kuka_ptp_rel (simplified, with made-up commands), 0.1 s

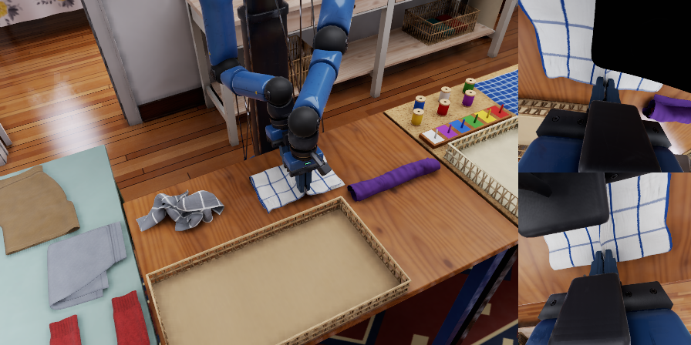R joints -9 -10 119 -2 -99 11, 397 -171 46, 21 0 -98, -4 -100 -1, 6. L joints -42 41 47 0 -88 -141, 501 -177 40, 0 0 -100, 5 100 0, 8. Torso joints 685. Base. Camera 1200 -554 872, -67 24 -70, 40 91 -7

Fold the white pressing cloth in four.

R: GRIP(7.0)
L: PTP_REL {A1 -0.01, A2 -0.06, A3 0.34, A4 -0.01, A5 -0.29, A6 0.01}
L: GRIP(8.0)
